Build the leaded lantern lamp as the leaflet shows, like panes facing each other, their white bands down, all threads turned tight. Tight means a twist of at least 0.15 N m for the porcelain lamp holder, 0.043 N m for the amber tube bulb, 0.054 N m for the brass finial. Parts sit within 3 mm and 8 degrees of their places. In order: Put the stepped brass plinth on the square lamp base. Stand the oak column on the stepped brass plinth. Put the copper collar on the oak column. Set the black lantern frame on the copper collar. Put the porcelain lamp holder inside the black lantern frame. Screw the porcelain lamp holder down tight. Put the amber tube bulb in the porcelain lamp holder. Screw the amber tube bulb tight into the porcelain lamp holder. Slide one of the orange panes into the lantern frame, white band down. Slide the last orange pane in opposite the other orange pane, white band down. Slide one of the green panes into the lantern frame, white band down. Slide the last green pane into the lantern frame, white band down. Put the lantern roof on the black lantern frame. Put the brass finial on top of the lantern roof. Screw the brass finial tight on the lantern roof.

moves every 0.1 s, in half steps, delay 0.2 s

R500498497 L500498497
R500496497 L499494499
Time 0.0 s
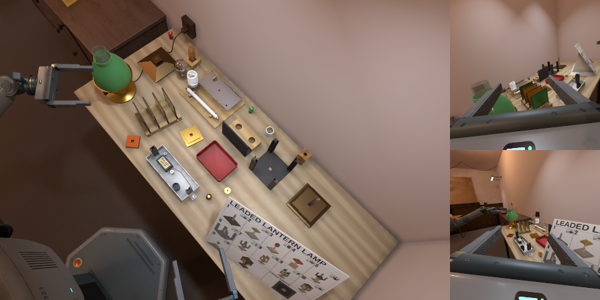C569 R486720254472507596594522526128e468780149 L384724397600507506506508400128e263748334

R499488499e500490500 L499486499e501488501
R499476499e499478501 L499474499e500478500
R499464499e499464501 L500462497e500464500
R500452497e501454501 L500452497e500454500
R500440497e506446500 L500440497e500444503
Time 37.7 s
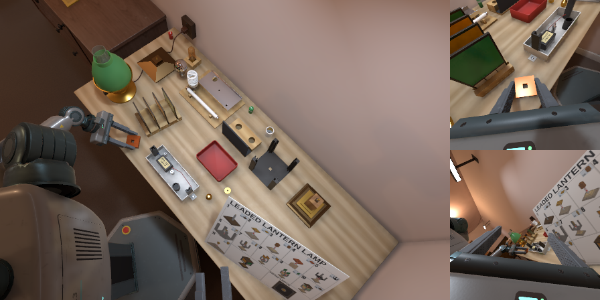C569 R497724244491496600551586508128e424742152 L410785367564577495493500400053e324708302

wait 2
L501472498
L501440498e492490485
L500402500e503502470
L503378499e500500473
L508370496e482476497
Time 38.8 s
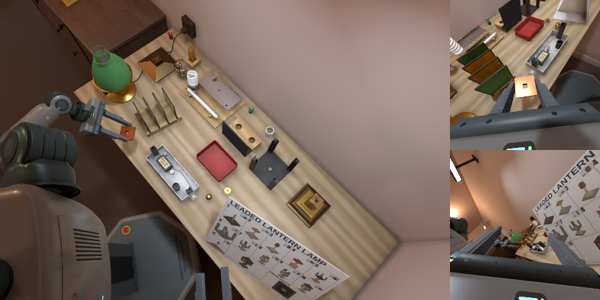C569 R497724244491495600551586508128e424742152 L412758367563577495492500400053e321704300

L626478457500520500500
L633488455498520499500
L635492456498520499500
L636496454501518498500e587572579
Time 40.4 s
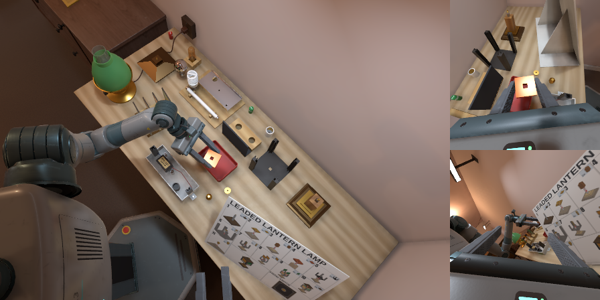C569 R498724244491496600550586508128e424742152 L499751336557577470454500411053e383737343

L630488446500514500500e645504497
L630490444501514498500e643498492
L630490444501514498500e640492487
L630490446501516498500e637486484
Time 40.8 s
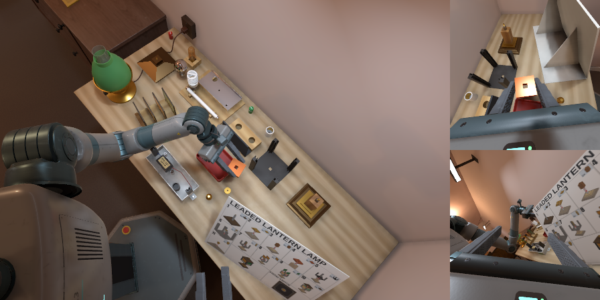C569 R498724244491496600550586508128e424742152 L521750327553577465446500416053e409740344

L630490446499516497500e634480479
L630492446499514497500e631472476
L628492443500514500500e628466471
L628492445501514498500e626458470
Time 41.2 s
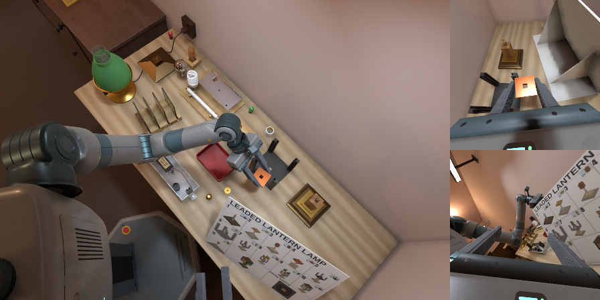C569 R498724244491496600550586508128e423742152 L544749318550577460438500421053e433738342

L628494445501514498500e625452467
L630496446501514498500e622446464
L625496448501514498500e618440463
L606496455501512498500e600444466
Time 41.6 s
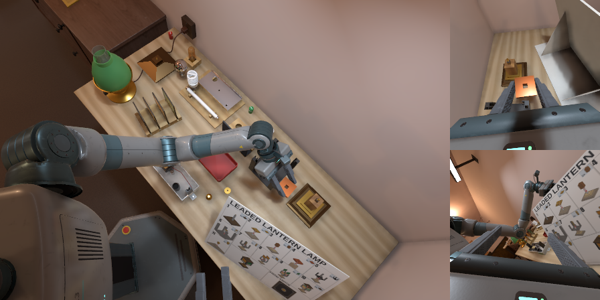C569 R498724244491496600550586508128e423741152 L566748308546577456432500427053e454731337

L582496465499510497500
L549498477
L522498490
L505498497500500500500
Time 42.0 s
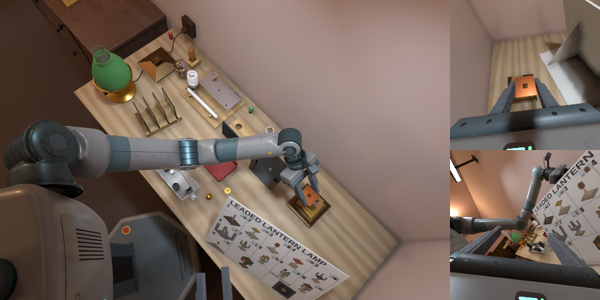C569 R498724244491495600550586508128e423741152 L584748301543577453426500432053e472722332

hold
hold
hold
hold
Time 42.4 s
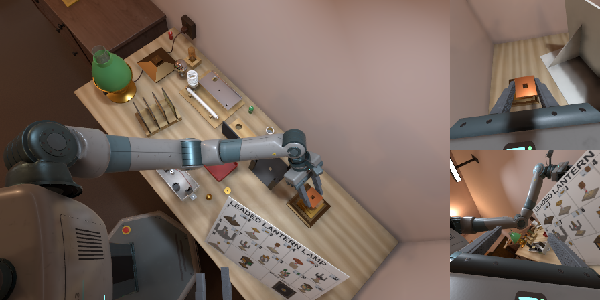C569 R498724244491495600550586508128e423741152 L586748300543577453426500433053e475720331

hold
L494496500
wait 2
L497498501
hold
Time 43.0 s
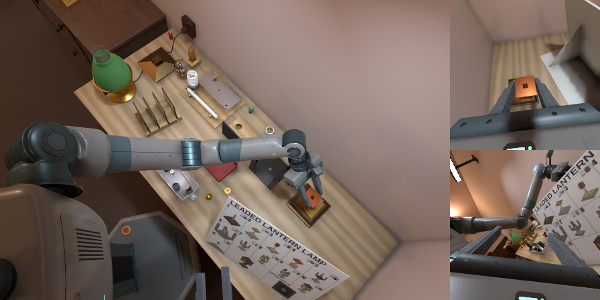C569 R498724244491495600550586508128e423741152 L585748300543577453426500433053e475720331

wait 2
L519498500
L538500499
L547502498
L540506498
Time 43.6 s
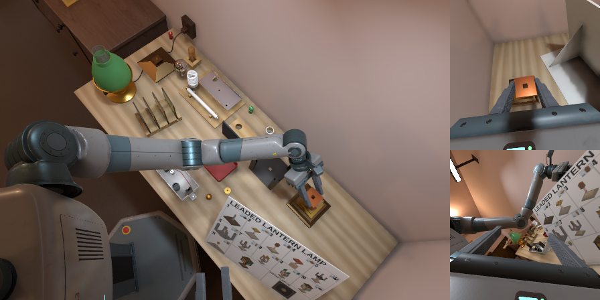C569 R498724244491495600550586508128e423742152 L587748300543577453426500433053e475719331

L525510499
L510516501
L502520501
L498524499
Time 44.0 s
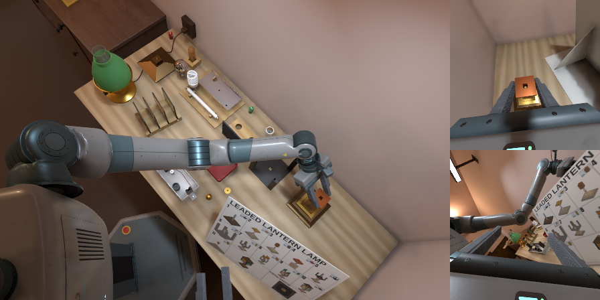C569 R498724244491495600550586508128e423741152 L594750300543577453426500433053e481714329

L498524499
L497526501e497506489
L496524501
L497522501
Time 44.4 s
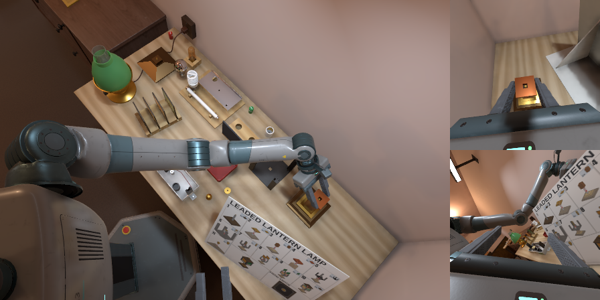C569 R498724244491495600550586508128e423741152 L594754300543577453426500433053e481715329

L497514501
L497506501
hold
hold
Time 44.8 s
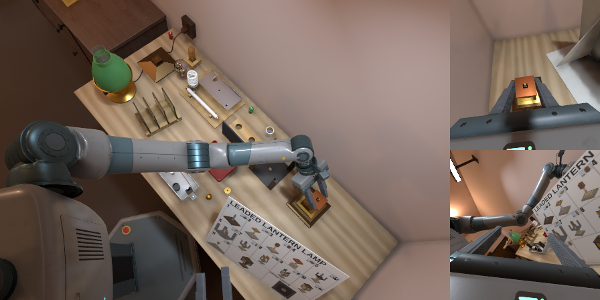C569 R498724244491495600550586508128e423742152 L594758300543577453426500433053e480716327

L497500501500500500515
hold
hold
hold
L498496499
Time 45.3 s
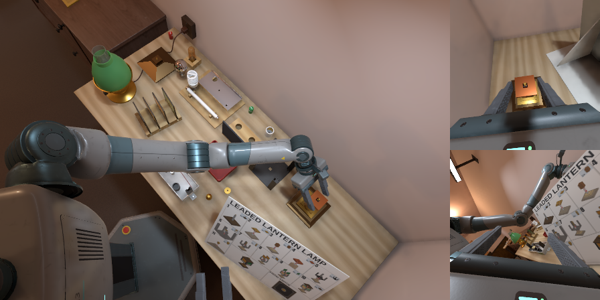C569 R498724244491495600550586508128e423742152 L594758300543577452426500433068e480716327

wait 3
L486478510
L473460525
L450452541
L428454549500500500470
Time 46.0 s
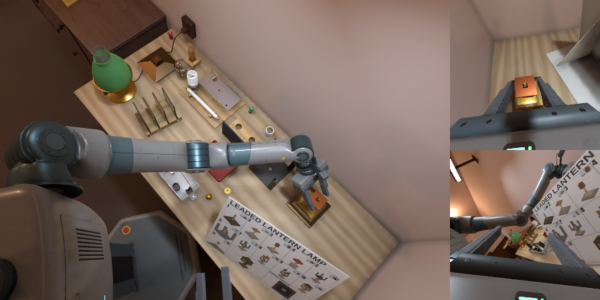C569 R498724244491495600550586508128e423742152 L594758300543577453426500433068e480716328

L408464555e433538546
L396470558e423540547
L387480559e414540549
L384486558500500500500e407538549
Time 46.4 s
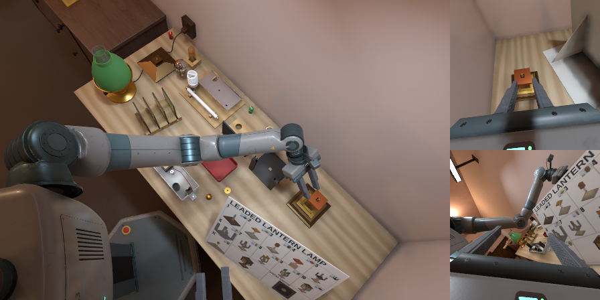C569 R498724244491495600550586508128e423742152 L583750308543577453426500432038e472721335

L384490558e406534548
L387492555e409528545
L404494548
L424496535
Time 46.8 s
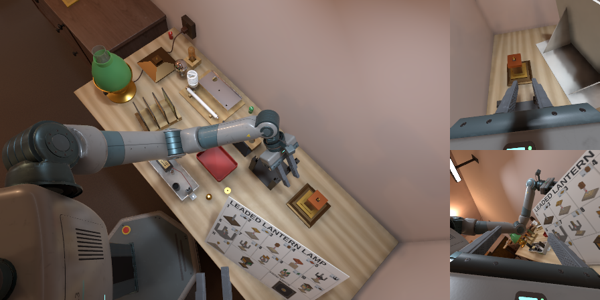C569 R498724244491495600550586508128e423742152 L565747318544577454427501432038e457728343

L454498521
hold
hold
hold
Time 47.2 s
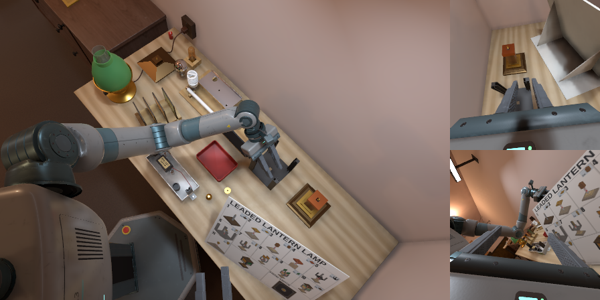C569 R498724244491496600551586508128e423742152 L551747324544577453427501432038e445730349

hold
hold
L504518495
L508540488
L512560481e496514474
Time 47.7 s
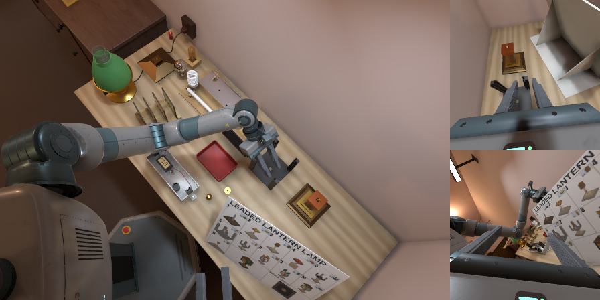C569 R498724244491495600550586508128e423742152 L550747325543577453426500432038e444730349

L515568479e497516468
L517570478
L517570480500498500500
L516564482
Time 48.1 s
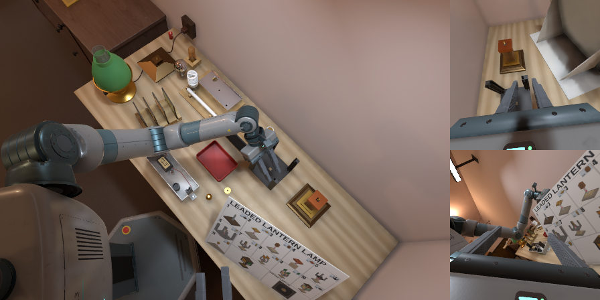C569 R498724244491496600550586508128e423742152 L552755322543577453426500432038e444732346

L512554483
L508542488
L505532491
L504518495
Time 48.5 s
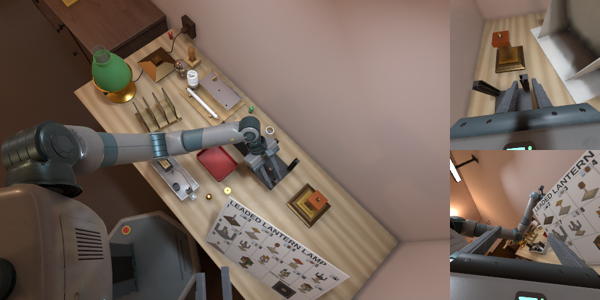C569 R498724244491496600550586508128e423742152 L555767319543577453427500432038e444734342

hold
hold
L498498499501500498462
hold
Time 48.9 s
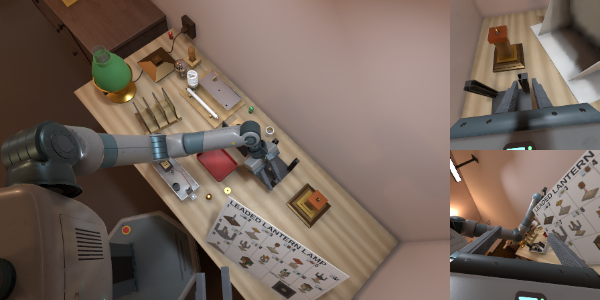C569 R498724244491495600550586508128e423742152 L556771318543577453427500432038e444734341

hold
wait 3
L501474498e508498496
L504448495e517494499
L518418483e536486499
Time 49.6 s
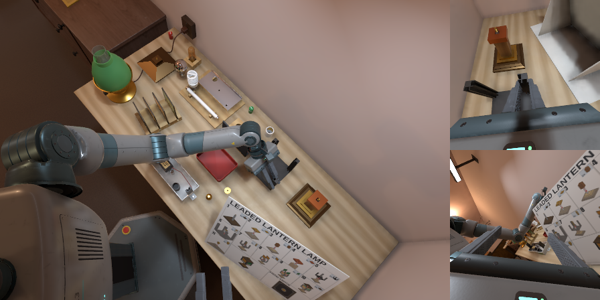C569 R498724244491495600550586508128e423742152 L556771318544577453427500432020e444735341

L530402471e553478498
L543396455500502500500e571472488
L552400447e579468481
L559408439
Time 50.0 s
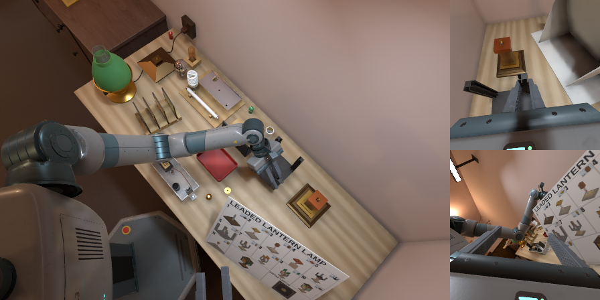C569 R498724244491496600550586508128e423742152 L559761316544577453427500432020e448733340

L565414432
L568422429503502499500
L569430427
L559444439e571462459
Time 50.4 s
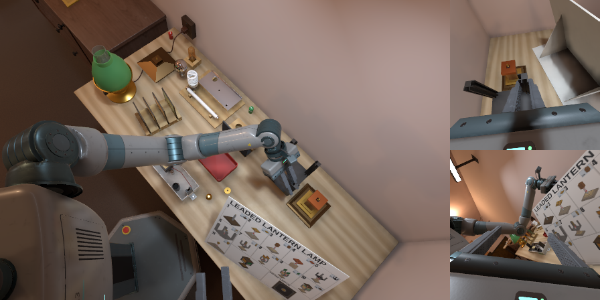C569 R498724244491495600550586508128e423742152 L569745306543577452427499432020e462727336

L544456451
L526472470
hold
hold
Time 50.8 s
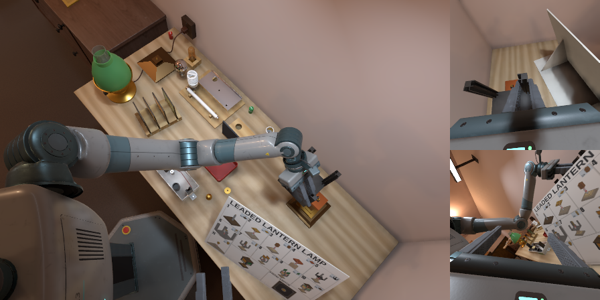C569 R498724244491495600550586508128e423742152 L579736295543577452426499433020e474721330

hold
hold
L497498501503500499500
hold
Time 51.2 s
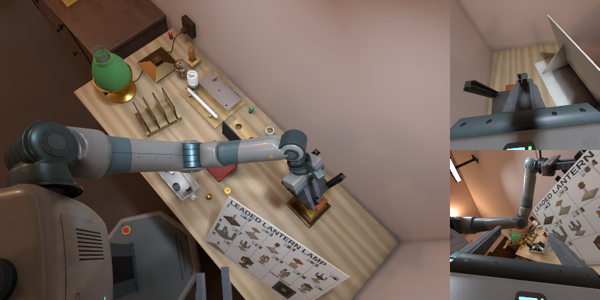C569 R498724244491495600550586508128e423742152 L581734293543577452426500433020e476720329

hold
L511496485
L526498470
L539498455
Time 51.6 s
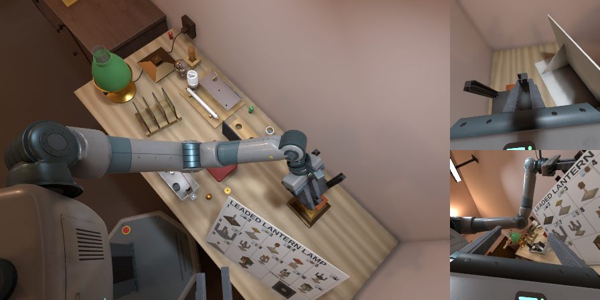C569 R498724244491495600550586508128e423742151 L581734293543577453426500433020e476720329

L543500450502498501500
L543498450
L537498455e533476462
L526502468e525482468
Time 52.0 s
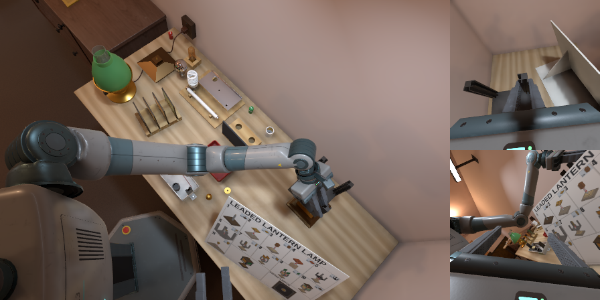C569 R498724244491495600550586508128e423742152 L588735286543577453426500433020e480717325

L514508481
L507514492
L501518498
L497522501
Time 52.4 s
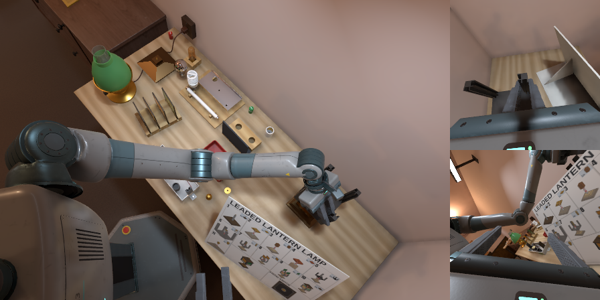C569 R498724243491495600550586508128e423741152 L593736280543577453426500432020e484714320

L497520501
L497514501
hold
hold
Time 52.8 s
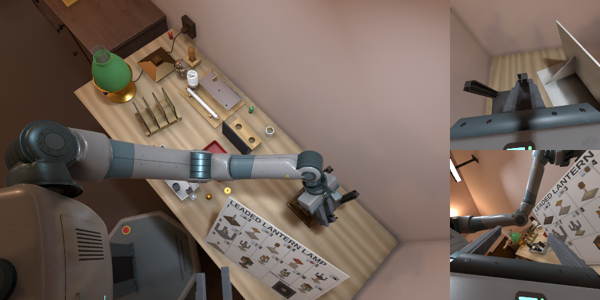C569 R498724244491495600550586508128e423741152 L593740280543577453427500432020e483715319

hold
hold
L497500503500500500514
hold
hold
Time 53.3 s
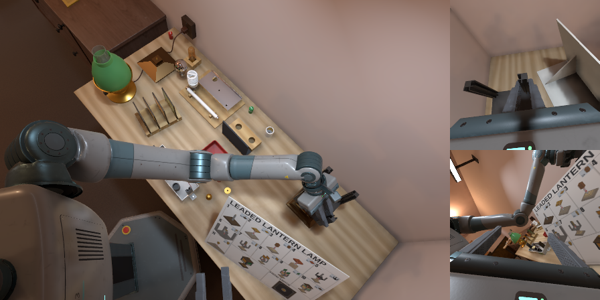C569 R498724243491495600550586508128e423741152 L593741280543577453427500432020e483715319

hold
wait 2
L486476512
L473454525
L463434539e495500530
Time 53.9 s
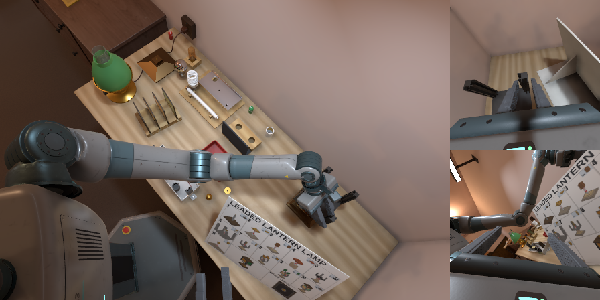C569 R498724243491495600550586508128e423741152 L593741280543577453427500432034e483715319

L457426545e496498532
L454422547e498494535
L456422549499502502500e501488538
L457434552503512503500e509476545
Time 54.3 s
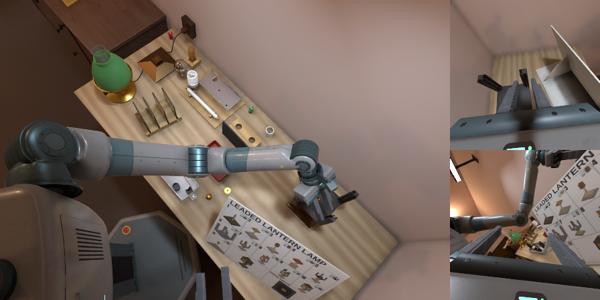C569 R498724244491495600550586508128e423742152 L587730287544577453427500432034e482716324

L460448557506522506500e513460565
L462468563510532509500e516446583
L464482570514538510520e517438587
L464500577515542511500e514432590
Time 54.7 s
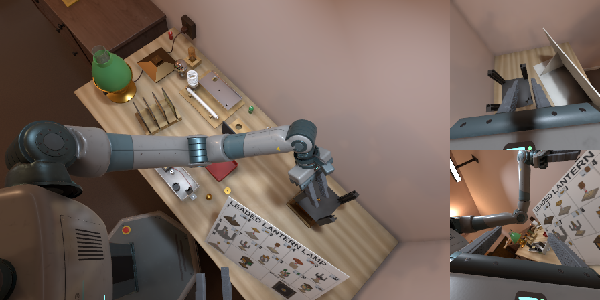C569 R498724243491495600550586508128e423742152 L580720295539579452422500438034e482713331

L465512579516544509500e509428593
L468526582516544509500e505430585
L470536585517544507500
L472544585519542506500
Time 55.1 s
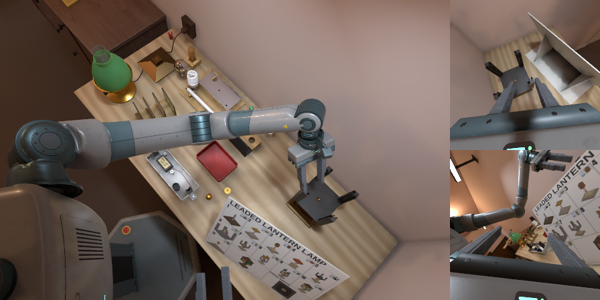C569 R498724244491495600550586508128e423741152 L575721308522585452409500459054e484702347

L475548582520544504500e505450544
L477554581520544504500e504454535
L478556583520544502500
L478558583518542501500
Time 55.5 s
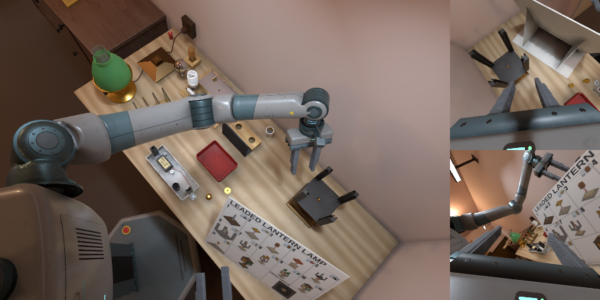C569 R498724244491495600550586508128e423742152 L571728322507590458401500483054e484693357

L478560583519542500500
L481560582520544498500
L481560582520544496500
L481558582520544496500
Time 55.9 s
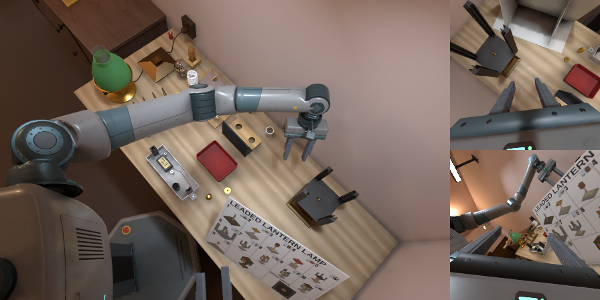C569 R498724244491496600550586508128e423742152 L567739336497594467400500509054e485688361

L482560585521544494500
L482560585519544493500
L482562586519544491500
L481562590518542491500
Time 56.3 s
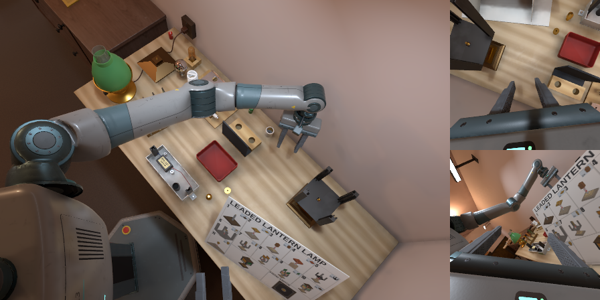C569 R498724244491496600550586508128e423742152 L565749350493598480406500534054e484686363

L476562591518542489500
L471564596516542488500e463520526
L465562594516542488500e455524530
L466554582514536490500
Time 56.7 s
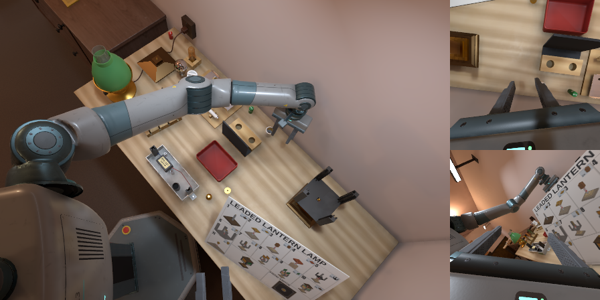C569 R498724244491496600550586508128e423742152 L561760366494599491418500557054e481687367

L472540563511528491500
L482524538506518494500
L491510516
hold
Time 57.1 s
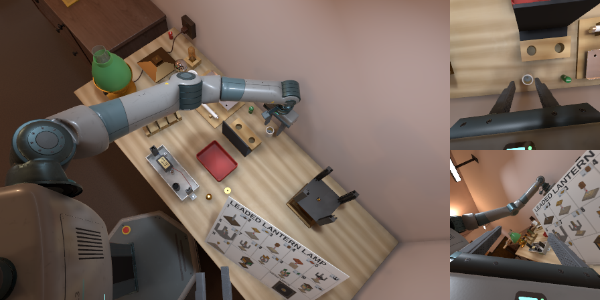C569 R498724244491496600550586508128e423741152 L557769379499600499431500572054e473690372

hold
hold
hold
hold
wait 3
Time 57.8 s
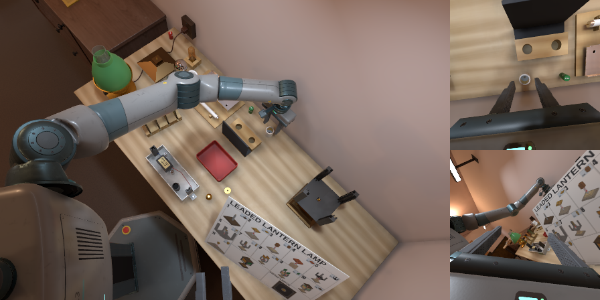C569 R498724244491496600550586508128e423741152 L556770380500600500433500574054e472691374

L497520497
L497544495
L497560495
L499560497
L499550497
L498538499
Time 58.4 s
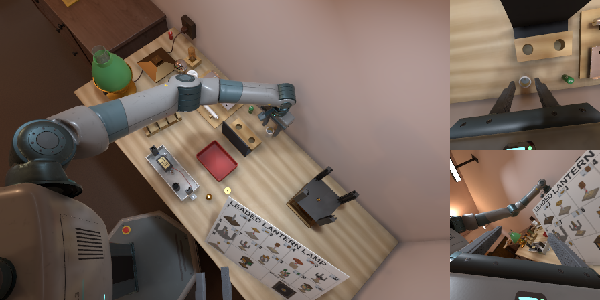C569 R498724244491496600550586508128e423741152 L556776380500600500433500574054e472693371

L498520499
hold
hold
L498498499500500500476
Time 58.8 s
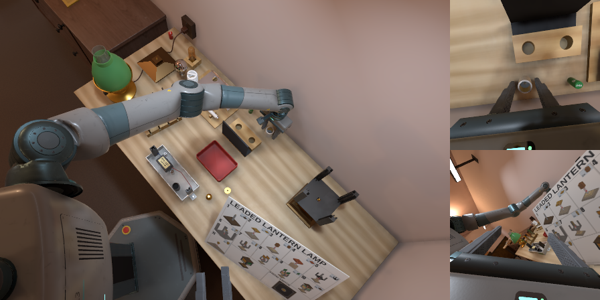C569 R498724244491496600550586508128e423741152 L556784380500600500432500574054e474695368

L498498499
hold
hold
hold
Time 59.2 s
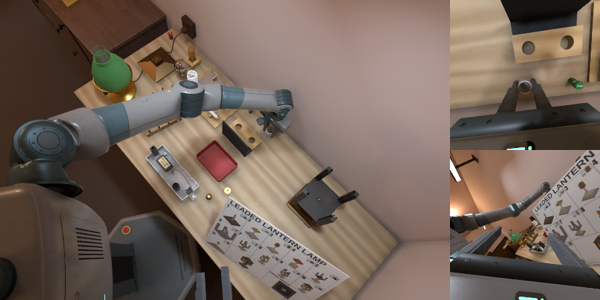C569 R498724244491496600550586508128e423741152 L556784380500600500432500574035e474695368

L499498497500500500495
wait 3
L498472499
L498442499
L498404499
L497380497e486466538
